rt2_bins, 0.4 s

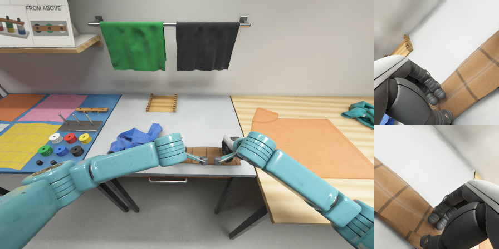R 490 -151 810, 2 -1 -100, 100 -1 2, 20, tips 15 29 124, 21 64 125, 4 64 125. L 492 25 809, 2 0 -100, -100 0 -2, 20, tips 15 -30 125, 21 -65 125, 4 -65 125. Base. Head 0 45. Camera 180 0 1290, 71 0 -71, 0 -100 0

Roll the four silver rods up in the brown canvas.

0 123 129 118 130 128 128 201 128 128 128 128 128 128 128 128 128 123 129 118 126 128 126 202 128 128 128 128 128 128 128 128 128 128 128 128 128 128
